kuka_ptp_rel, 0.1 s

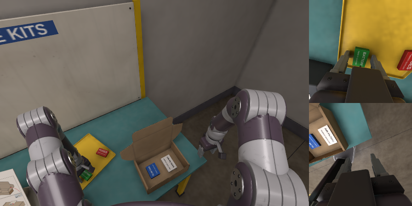R joints 11 20 39 98 1 24 -32, 400 -252 179, -1 1 -100, 34 -94 -1, 60. L joints 36 74 -9 115 1 1 23, 340 393 19, -1 -1 -100, 87 -49 -1, 66. Torso joints 792. Base. Camera 25 3 892, 71 1 -70, 2 -100 0

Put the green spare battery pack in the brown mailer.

L: PTP_REL {A1 0.03, A2 0.05, A3 -0.03, A4 -0.08, A5 -0.22, A6 0.14, A7 0.18}
